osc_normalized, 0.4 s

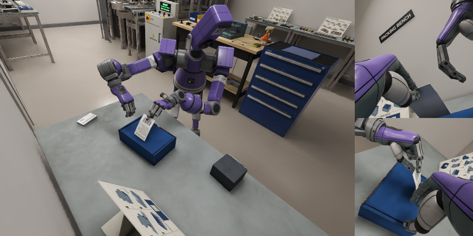R 566 -320 170, -1 0 -100, 59 81 0, 36, tips 15 21 124, 21 73 125, 4 72 125, -13 73 121. L 609 -203 175, 67 -48 -57, -57 16 -81, 0, tips 15 -43 123, 17 -51 125, 7 -45 63, -10 -43 56. Base. Camera 1268 -64 739, -77 0 -63, -8 99 10

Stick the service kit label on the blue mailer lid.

[0.007, 0.019, -0.006, 0.000, 0.000, 0.000, 0.25, 0.000, 0.000, 0.000, 0.000, 0.000, 0.000, 0.000, 0.000, 0.000, 0.000, 0.000, 0.000, -0.094, 0.067, -0.200, 0.012, 0.012, 0.000, 1.00, 0.000, -0.013, -0.006, 0.006, 0.013, -0.006, 0.000, 0.000, 0.000, 0.000, 0.000, 0.000, 0.000, 0.000, 0.000]
